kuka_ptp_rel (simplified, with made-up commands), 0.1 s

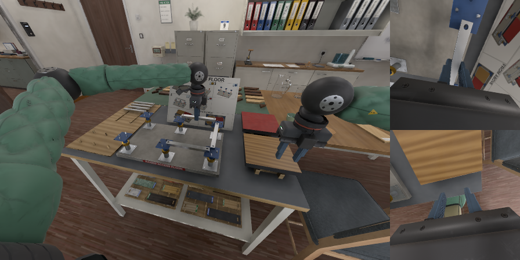R joints 101 62 -87 139 -77 94 -100, 499 -221 123, 0 0 -100, -3 -100 0, 42. L joints 101 42 -94 111 99 -91 -23, 710 128 108, 0 0 -100, 100 -3 0, 17. Torso joints 519. Base. Camera 147 17 453, 78 17 -60, 21 -98 0

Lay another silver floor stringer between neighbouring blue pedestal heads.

L: GRIP(7.1)
